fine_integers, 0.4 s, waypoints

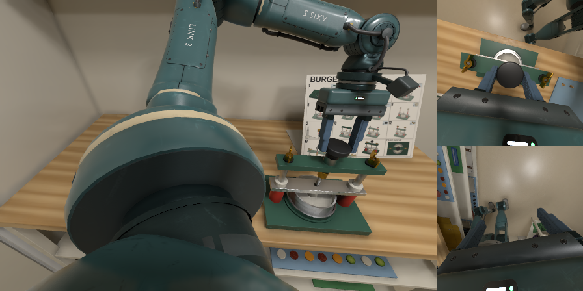R 307 -281 263, 0 0 -100, 0 -100 0, 110. L 399 300 224, -11 -27 -96, -93 36 0, 52. Base. Head 72 39. Camera 55 81 483, 23 74 -64, 95 -30 0
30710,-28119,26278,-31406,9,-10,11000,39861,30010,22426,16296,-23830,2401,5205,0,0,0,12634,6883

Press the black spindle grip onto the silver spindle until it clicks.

30685,-28128,26329,-31406,9,-11,11000,39861,30010,21626,16301,-23827,2405,4207,3,-1,0,12630,6884
